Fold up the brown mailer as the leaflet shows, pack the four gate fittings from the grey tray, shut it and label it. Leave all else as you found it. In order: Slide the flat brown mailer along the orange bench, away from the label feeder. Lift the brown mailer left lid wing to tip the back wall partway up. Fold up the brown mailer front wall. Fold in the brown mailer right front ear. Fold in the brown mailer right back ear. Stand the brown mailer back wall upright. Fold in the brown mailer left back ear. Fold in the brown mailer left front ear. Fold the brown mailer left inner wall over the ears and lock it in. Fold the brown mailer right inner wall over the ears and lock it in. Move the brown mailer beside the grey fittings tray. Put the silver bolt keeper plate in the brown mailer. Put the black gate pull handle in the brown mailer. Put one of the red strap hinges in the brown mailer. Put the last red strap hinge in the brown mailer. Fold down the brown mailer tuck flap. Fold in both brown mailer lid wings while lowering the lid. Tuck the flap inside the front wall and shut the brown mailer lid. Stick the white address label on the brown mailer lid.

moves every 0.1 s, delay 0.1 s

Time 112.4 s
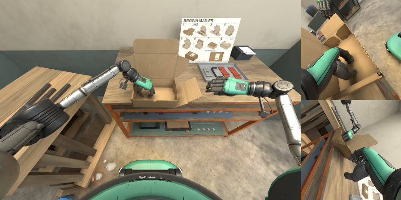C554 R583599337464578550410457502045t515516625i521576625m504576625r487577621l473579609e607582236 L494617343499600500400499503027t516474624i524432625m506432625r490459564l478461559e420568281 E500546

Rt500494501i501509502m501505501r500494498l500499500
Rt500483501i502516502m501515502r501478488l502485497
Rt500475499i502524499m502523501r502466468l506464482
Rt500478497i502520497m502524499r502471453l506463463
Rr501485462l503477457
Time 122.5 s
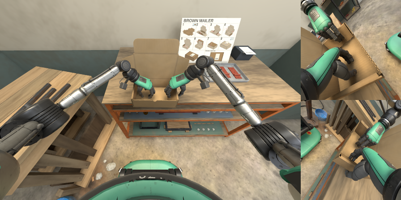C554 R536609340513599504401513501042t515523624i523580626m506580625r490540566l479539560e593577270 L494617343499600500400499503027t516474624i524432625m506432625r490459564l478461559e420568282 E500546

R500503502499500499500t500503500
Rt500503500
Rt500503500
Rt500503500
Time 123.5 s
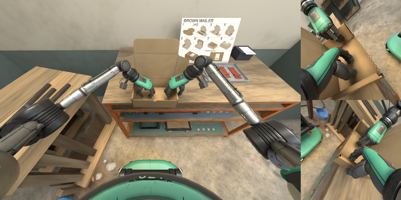C554 R536609340514599503401514501034t516531624i523580626m506580625r490540566l479539560e592576271 L494617343499600500400499503027t516474624i524432625m506432625r490459564l478461559e420568282 E500546

Rt499502500i501500500
R501502502t499502500
R502502502t500502500
Rt500503500m501500500
R502502502
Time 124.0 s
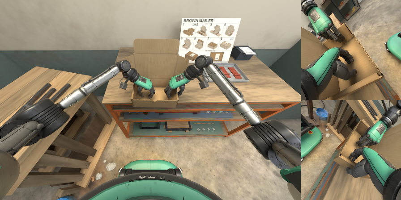C554 R536609340514599503401514501032t515534624i524582626m506581625r490540566l479539560e593576271 L494617343499600500400499503027t516474624i524432625m506432625r490459564l478461559e420568281 E500546

Rt500502500
Rt500502500i499500500
R502502502t500503500m499500500
hold
Rt500503500
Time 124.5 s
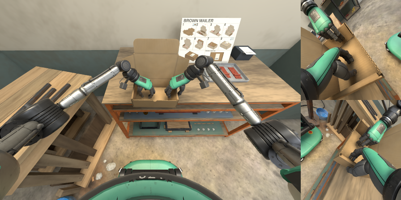C554 R537609340514599503401514501030t515537624i524583626m507582625r490540566l479539560e593576271 L494617343499600500400499503027t516474624i524432625m506432625r490459564l478461559e420568281 E500546

R501501502t500503500i501500500
Rt500501500i500499500
R501502502t501505498i500496500m500496500r500500499l500500499
Rt501506497i499494499m500494499r500500498l500500498
hold
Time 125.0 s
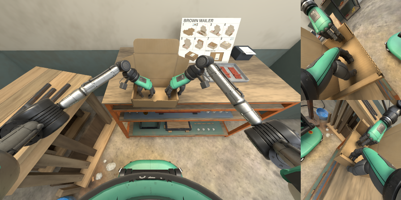C554 R537609340514599503401514501027t515540624i524583626m506582625r490540566l479539559e593576271 L494617343499600500400499503027t516474624i524432625m506432625r490459564l478461559e420568281 E500546

Rt500506498i500495500m500495499r500501498
Rt500507498m500495499r500501498l501500499
Rt500508497i500496500l501501499
Rt501509497i500495499m500495499r500500498l500501498
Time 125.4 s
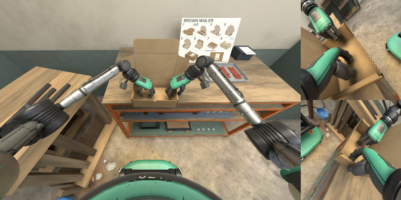C554 R537609340514599503401514501023t515542623i524580625m506579625r490541563l479539557e593576271 L494617343499600500400499503027t516474624i524432625m506432625r490459564l478461559e420568281 E500546

hold
Rt501510496m500495499
Rt501511496i499495500m500495499
Rt501512495m500495499
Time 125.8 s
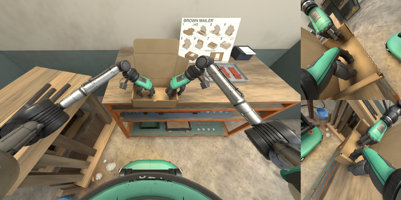C554 R537609340514599503401514501020t515543623i524578625m506578625r490541562l478540556e593576271 L494617343499600500400499503027t516474624i524432625m506432625r490459564l478461559e420567281 E500546

Rt501513495i499494500m500494499r500500499
Rt502515494l501500499
Rt502516494i500493499m500493499
R500501502t502517493
Rt502518492i499492499m500492498r499501499l500500499
Rt502520492i499491499m500491498
Rt502520491m500490498
Rt503521490i499490498m500490497r500500499
Rt503522489i499489498m499489497
hold
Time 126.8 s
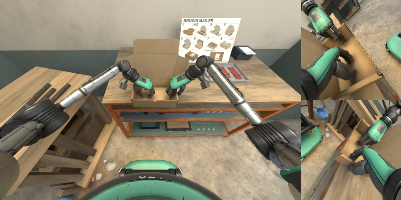C554 R537609340514599503401514501018t515543623i523577625m506577625r490541560l479540554e593576270 L494617343499600500400499503027t516474624i524432625m506432625r490459564l478461559e420568281 E500546

Rt503524488i499489498m499488497l500501499
hold
R500501502500500501500t504526487i499487498m500487496r500501499
R500501502500500503500t504527486
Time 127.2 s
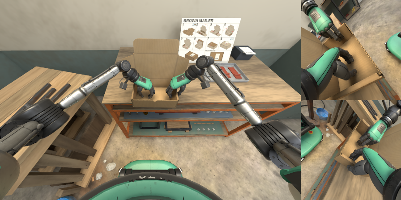C554 R537609340514599503401514501018t515544623i523577625m506576625r490541559l478541553e593576270 L494617343499600500400499503027t516474624i524432625m506432625r490459564l478461559e420568281 E500546

R500500502500500504500
R500500502500500504500t504528485i499487498m500486496r500500499l500500499
R500500502500500505500t504529484i499486497
R500500502500500505500t504531483i499484496m499484495
